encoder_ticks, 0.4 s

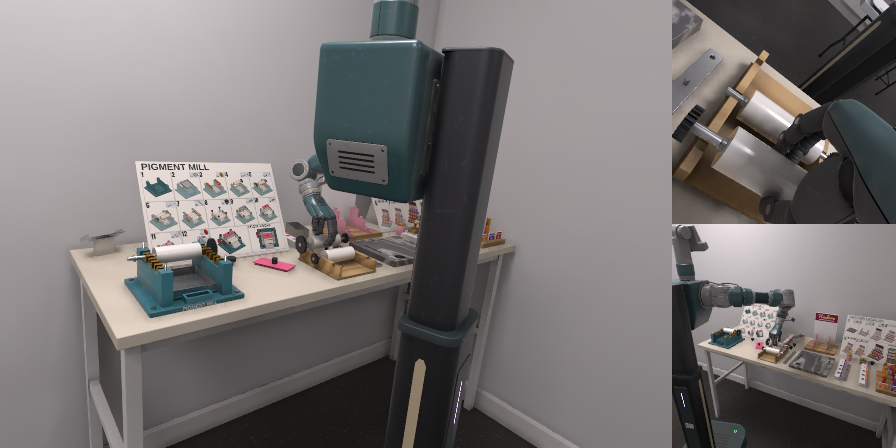R joints 81 62 -112 80 111 -91 -149, 397 -382 865, -1 -1 -100, -95 30 0, 34, tips 15 22 124, 23 70 125, 6 70 125, -10 41 57, -21 41 52. Torso joints 759. Base. Camera -265 636 1213, 51 -83 -24, -84 -54 9
2970,2759,770,2957,3310,1010,349,34,15,22,124,23,70,125,6,70,125,-10,41,57,-21,41,52,759,0,0,2048

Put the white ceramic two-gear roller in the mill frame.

3049,2808,819,3045,3314,916,421,19,18,55,112,22,53,121,5,52,118,-11,42,56,-21,41,51,759,0,0,2048
